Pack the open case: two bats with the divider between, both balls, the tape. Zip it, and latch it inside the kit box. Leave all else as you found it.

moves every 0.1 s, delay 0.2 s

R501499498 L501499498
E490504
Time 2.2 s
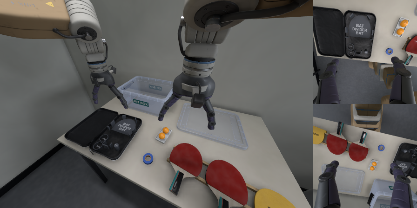C536 R522558303500600500403500523126t500426646i500574647e557488256 L450569341500600500597500477126t500575646i500426647e420495294 E513536

E464515
E433528
E409538
E404540
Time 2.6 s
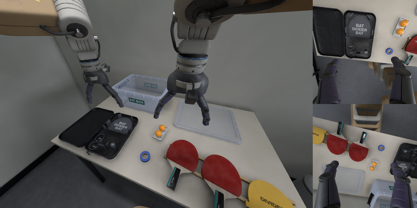C540 R509556306500600500400500506126t500426646i500574647e551487265 L432567331500600500600500494126t500575646i500426647e409493280 E504540

L501498499 E423532
hold
hold
hold
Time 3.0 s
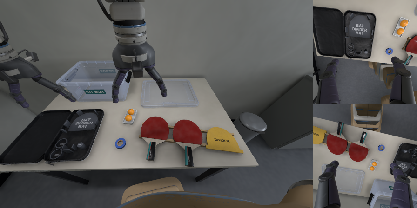C548 R485553306500600500403500477126t500426646i500574647e538484279 L404564307500600500597500523126t500575646i500426647e398490252 E486547

hold
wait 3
Rt500499499i500501499
Rt500493496i500508496
Rt500483490i500518491
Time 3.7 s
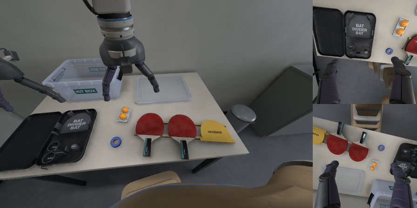C548 R484553306500600500403500474126t500425646i500574647e536484280 L402564305500600500597500526126t500575646i500426647e397490250 E485548

Rt500477484i500524485
Rt500480484i500521485
hold
hold
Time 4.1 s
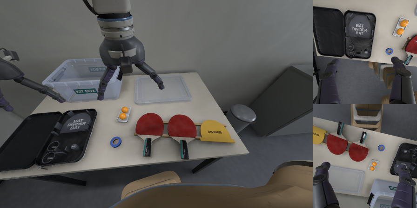C548 R484553306500600500403500474126t500401629i500598632e536484280 L402564305500600500597500526126t500575646i500426647e397490250 E485548

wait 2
R502498499 L501498499
R502494499e497498502 L501493498e500497502
R501487499e496493503 L502487498e500492503
R501481499e495488503 L502481499e500486504
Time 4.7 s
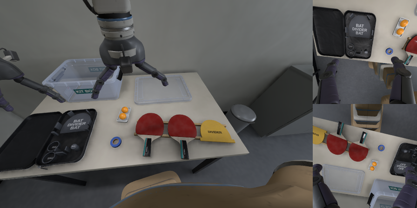C548 R484553306500600500403500474126t500398626i500600630e536483280 L402564305500600500597500526126t500575646i500426647e397490250 E485548

R502476498e494484501 L502475499e502482504
R502472498e493482497 L501471499e504480503
R502473499e493482496 L502472499e504480503
R502478499e495483499 L502477499e502482503
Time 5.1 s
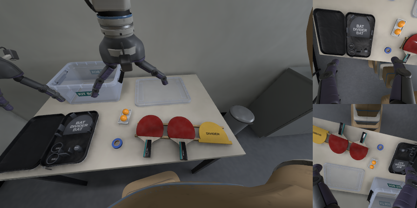C548 R483552306500600500403500474126t500398626i500600630e534484281 L402563305500600500597500526126t500575646i500426647e397490251 E485548

R502479499e496483501 L501478499e501482503
R502479499e496483501 L501479499e501482503
R501479499e496483501 L502478499e501482503
R502478499e496482500 L502478499e501481503
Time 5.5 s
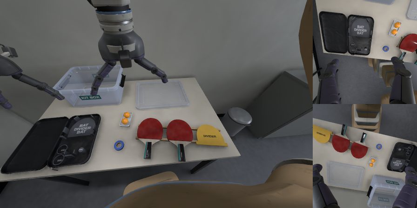C548 R483551307500600500403500474126t500398626i500600630e533485282 L401562306500600500597500526126t500575646i500426647e397490252 E485548

R502478498e497482500 L501478499e501481503
R502477498e497480499 L501476499e502479502
R502479499e498481500 L502478499e502480502
R502480499e498481501 L502479499e501481502
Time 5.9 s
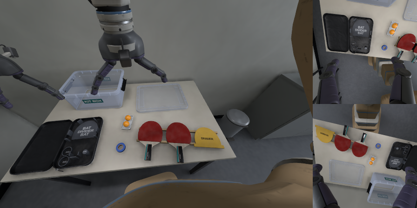C548 R483551308500600500403500474126t500398626i500600630e532486282 L401563307500600500597500526126t500575646i500426647e397491253 E485548

R502483499e500482504 L502482499e499482503
R502488499e500487505 L502488499e499487503
L502495498
L501497498
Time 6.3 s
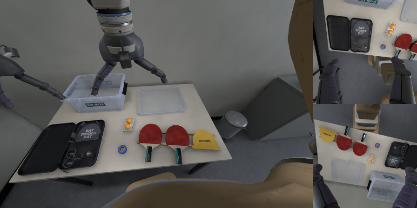C548 R483553308500600500403500474126t500398626i500600630e533487284 L401564307500600500597500526126t500575646i500426647e396492253 E485548

hold
hold
hold
R516515503500485500500t500506505i500493504e522498516 L505520490e489504495
